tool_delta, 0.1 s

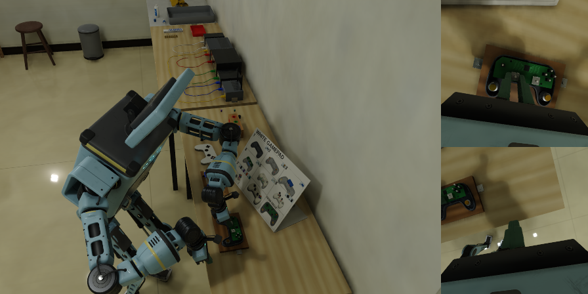R -18 1241 809, 35 93 4, 12 0 -99, 0. L 67 1322 1056, 37 93 7, 21 -1 -98, 15. Base. Camera 1364, 1 64 77, 100 -2 0

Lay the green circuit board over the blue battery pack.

R500500500 L499500503500500500495 B500500500
